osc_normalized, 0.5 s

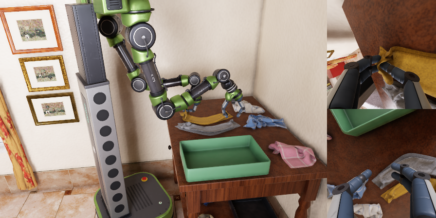R 538 -339 903, 0 0 -100, -78 62 0, 43, tips 0 -31 145, 12 30 147, -12 30 146. L 448 0 815, -30 46 -84, 46 -70 -54, 0, tips 0 5 140, 12 -9 145, -12 -8 144. Base. Camera -327 -1252 1542, 39 81 -43, 89 -46 -5

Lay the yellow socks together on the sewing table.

[0.000, 0.000, 0.000, 0.000, 0.000, 0.000, 0.31, 0.000, 0.000, 0.000, 0.000, 0.000, 0.000, 0.000, 0.000, 0.000, 0.106, -0.153, -0.041, 0.244, 0.168, 0.001, 1.00, 0.000, 0.000, 0.000, 0.000, 0.000, 0.000, 0.000, 0.000, 0.000, 0.000, 0.000, 0.000]
